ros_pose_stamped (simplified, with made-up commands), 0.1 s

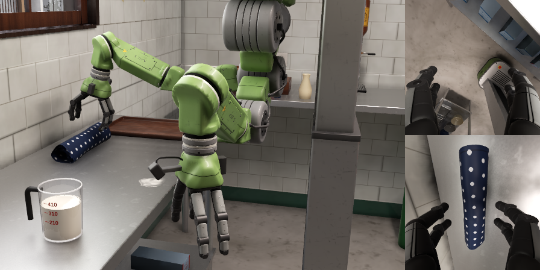R 650 -145 98, 27 0 -96, -96 1 -27, 86, tips 18 -52 147, 18 51 147, -18 51 147, -18 -51 146. L 122 520 84, 0 0 -100, 57 -82 0, 126, tips 18 74 147, 18 -74 147, -18 -74 147, -18 74 147. Base. Camera -72 1331 484, 22 -94 -26, -97 -23 2
right_pose: {position: {x: 0.6503, y: -0.1451, z: 0.0979}, orientation: {x: -0.698, y: 0.703, z: -0.095, w: 0.097}}
right_gripper: {position: 0.0864}
right_thumb: {thumb_x: 0.0184, thumb_y: -0.0515, thumb_z: 0.1468}
right_index: {index_x: 0.0184, index_y: 0.0508, index_z: 0.1471}
right_middle: {middle_x: -0.0184, middle_y: 0.0511, middle_z: 0.1470}
right_ring: {ring_x: -0.0184, ring_y: -0.0513, ring_z: 0.1465}
left_pose: {position: {x: 0.1216, y: 0.5198, z: 0.0843}, orientation: {x: 0.955, y: 0.297, z: 0.001, w: 0.002}}
left_gripper: {position: 0.1261}
left_thumb: {thumb_x: 0.0184, thumb_y: 0.0740, thumb_z: 0.1466}
left_index: {index_x: 0.0184, index_y: -0.0741, index_z: 0.1465}
left_middle: {middle_x: -0.0184, middle_y: -0.0741, middle_z: 0.1465}
left_ring: {ring_x: -0.0184, ring_y: 0.0741, ring_z: 0.1465}
base: {forward: 0.0000, left: 0.0000, turn_left: 0.000}

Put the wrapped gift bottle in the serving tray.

right_pose: {position: {x: 0.6508, y: -0.1453, z: 0.0925}, orientation: {x: -0.698, y: 0.703, z: -0.095, w: 0.097}}
right_gripper: {position: 0.0868}
right_thumb: {thumb_x: 0.0184, thumb_y: -0.0517, thumb_z: 0.1468}
right_index: {index_x: 0.0184, index_y: 0.0506, index_z: 0.1470}
right_middle: {middle_x: -0.0184, middle_y: 0.0509, middle_z: 0.1469}
right_ring: {ring_x: -0.0184, ring_y: -0.0510, ring_z: 0.1472}
left_pose: {position: {x: 0.1219, y: 0.5198, z: 0.0842}, orientation: {x: 0.955, y: 0.297, z: 0.000, w: 0.002}}
